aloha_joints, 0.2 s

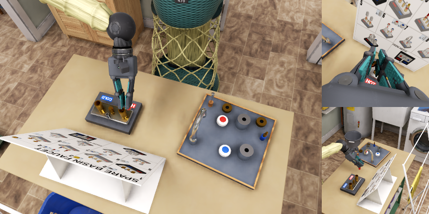R joints 119 45 66 123 63 65 81, 751 -112 176, 66 7 -75, 10 -100 0, 11. Torso joints 603. Camera 1110 117 834, -47 -14 -87, -17 98 -7
[2.070, 0.782, 1.159, 2.148, 1.101, 1.133, 1.415, 0.10, 0.603]

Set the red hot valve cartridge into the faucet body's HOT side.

[2.065, 0.840, 1.131, 2.180, 1.068, 1.116, 1.394, 0.08, 0.603]
